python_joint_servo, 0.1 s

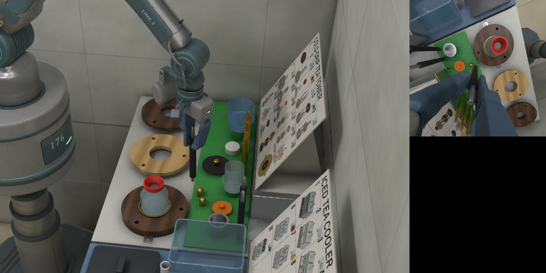R joints -2 33 104 0 42 -67, 573 19 231, 0 0 -100, -93 36 0, 17. Torso joints 238. Base. Camera 1070 -1076 1213, -30 72 -63, 92 40 2
arm.servo_j([-0.033, 0.583, 1.818, 0.004, 0.733, -1.169])
arm.gripper.move(0.017)
torso.move(0.238)
base.move(0.000, 0.000, 0.000)

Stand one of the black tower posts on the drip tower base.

arm.servo_j([-0.021, 0.496, 1.987, 0.009, 0.659, -1.177])
arm.gripper.move(0.009)
